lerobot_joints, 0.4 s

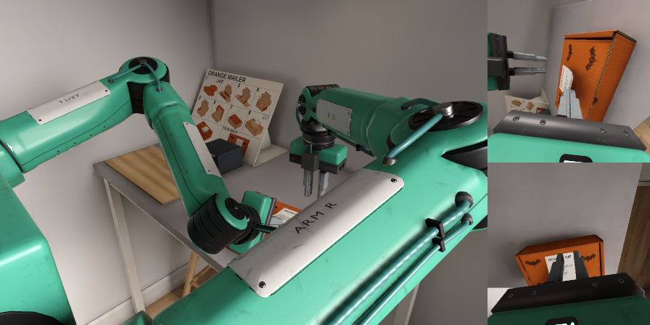R joints 107 14 -108 73 -71 81 46, 679 -35 129, 1 0 -100, 16 -99 0, 20. L joints 104 6 -112 117 -136 99 35, 555 -26 107, 84 15 -51, -51 -8 -86, 0. Torso joints 517. Base. Camera 122 -395 525, 62 65 -44, 72 -69 -2
{"right_j1.pos": 106.7, "right_j2.pos": 13.8, "right_j3.pos": -107.8, "right_j4.pos": 73.3, "right_j5.pos": -71.2, "right_j6.pos": 81.4, "right_j7.pos": 46.3, "right_grip.pos": 18, "left_j1.pos": 103.8, "left_j2.pos": 5.6, "left_j3.pos": -111.7, "left_j4.pos": 116.9, "left_j5.pos": -136.5, "left_j6.pos": 99.2, "left_j7.pos": 34.9, "left_grip.pos": 0, "t1.pos": 517.0, "forward.pos": 0.0, "left.pos": 0.0, "turn_left.pos": 0.0}

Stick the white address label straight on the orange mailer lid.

{"right_j1.pos": 105.4, "right_j2.pos": 14.0, "right_j3.pos": -108.8, "right_j4.pos": 81.0, "right_j5.pos": -73.3, "right_j6.pos": 77.5, "right_j7.pos": 53.5, "right_grip.pos": 18, "left_j1.pos": 102.3, "left_j2.pos": 4.9, "left_j3.pos": -112.9, "left_j4.pos": 116.6, "left_j5.pos": -137.8, "left_j6.pos": 99.4, "left_j7.pos": 36.0, "left_grip.pos": 0, "t1.pos": 517.0, "forward.pos": 0.0, "left.pos": 0.2, "turn_left.pos": 0.0}
